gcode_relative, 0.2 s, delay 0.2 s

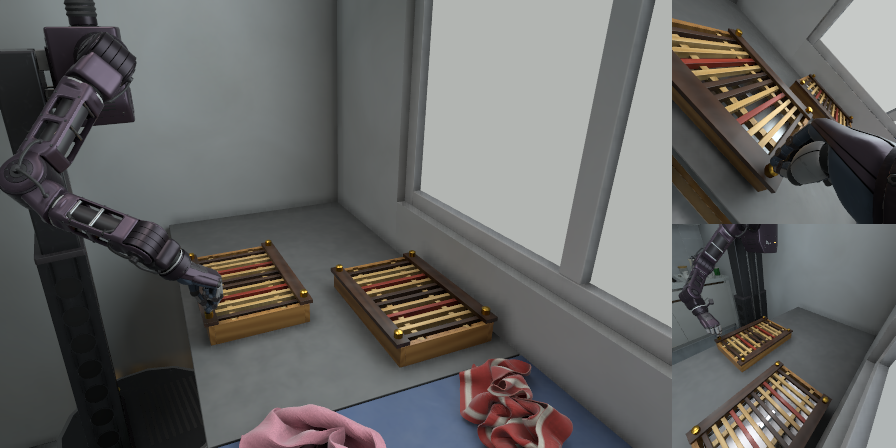R 138 -474 86, 0 -1 -100, 100 0 0, 0, tips 13 39 103, 21 43 105, 4 39 104, -8 36 47, -18 35 43. Base. Camera -52 -1330 614, 47 80 -38, 86 -51 -1

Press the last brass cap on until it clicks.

G91 G1 X-0.9 Y0.5 Z2.9 A0.1 B0.1 C0.0 S22.7
M100 (thumb) -0.8 -10.1 1.0
M100 (index) 0.2 8.0 0.2
M100 (middle) -0.2 7.6 0.4
M100 (ring) 0.0 -1.0 1.6
M100 (little) -0.4 0.3 1.1
M100 (base) 0.2 -0.1 0.0
